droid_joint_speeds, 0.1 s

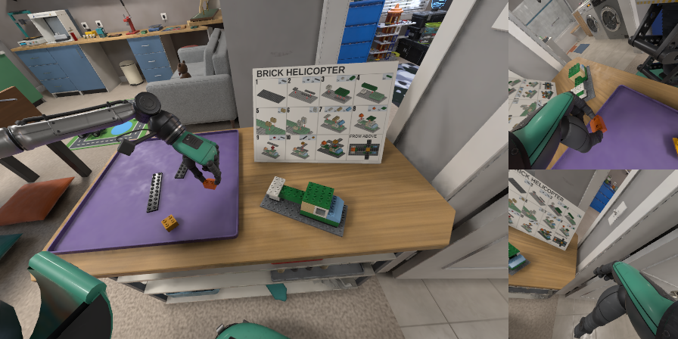R joints 76 79 -13 129 -89 107 -137, 390 -303 357, 0 0 -100, 100 -1 0, 96, tips 15 -12 123, 21 106 124, 4 106 125, -13 107 122, -28 104 102. L joints 126 83 -121 108 126 -66 -72, 436 295 89, -1 -1 -100, -9 100 -1, 13, tips 15 -28 124, 15 -68 125, 7 -45 62, -10 -43 56, -22 -41 51. Torso joints 167. Base. Camera 180 32 459, 63 30 -71, 36 -93 -8

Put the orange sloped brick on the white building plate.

[0.00, 0.00, 0.00, 0.00, 0.00, 0.00, 0.00, 0.00, 0.000, 0.000, 0.000, 0.000, 0.000, 0.000, 0.000, 0.000, 0.000, 0.000, 0.000, 0.000, 0.000, 0.000, 0.000, -0.15, -0.47, 0.11, -0.25, 0.26, -0.27, -0.54, 1.00, 0.000, 0.000, 0.000, 0.000, 0.000, 0.000, 0.000, 0.000, 0.000, 0.000, 0.000, 0.000, 0.000, 0.000, 0.000, 0.000, 0.000, 0.000, 0.00]
